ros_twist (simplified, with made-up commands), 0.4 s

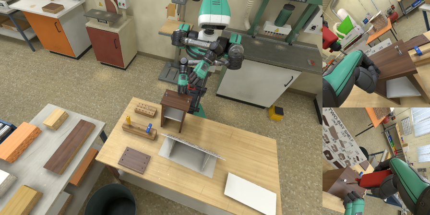R 568 8 522, -1 -41 -91, 100 1 -1, 36, tips 8 20 124, 23 70 126, 5 73 126, -13 66 122, -27 66 109. L 516 -75 335, 31 6 -95, -92 -24 -32, 0, tips 21 -44 80, 17 -50 125, 6 -44 75, -10 -40 66, -22 -39 60. Base. Camera 1312 44 1209, -58 -18 -80, -33 94 3

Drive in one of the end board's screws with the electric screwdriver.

right_twist: {linear: {x: -0.001, y: 0.000, z: 0.035}, angular: {x: 0.00, y: 0.00, z: 0.00}}
right_gripper: {position: 0.022}
right_thumb: {thumb_x: 0.005, thumb_y: -0.014, thumb_z: 0.007}
right_index: {index_x: -0.001, index_y: 0.005, index_z: 0.001}
right_middle: {middle_x: -0.002, middle_y: 0.002, middle_z: 0.000}
right_ring: {ring_x: 0.000, ring_y: 0.004, ring_z: 0.000}
right_little: {little_x: 0.000, little_y: 0.000, little_z: 0.000}
left_twist: {linear: {x: 0.000, y: 0.000, z: 0.000}, angular: {x: 0.00, y: 0.00, z: 0.00}}
left_gripper: {position: 0.000}
left_thumb: {thumb_x: 0.000, thumb_y: 0.000, thumb_z: 0.000}
left_index: {index_x: 0.000, index_y: 0.000, index_z: 0.000}
left_middle: {middle_x: 0.000, middle_y: 0.000, middle_z: 0.000}
left_ring: {ring_x: 0.000, ring_y: 0.000, ring_z: 0.000}
left_little: {little_x: 0.000, little_y: 0.000, little_z: 0.000}
cmd_vel: {linear: {x: 0.000, y: 0.000}, angular: {z: 0.000}}
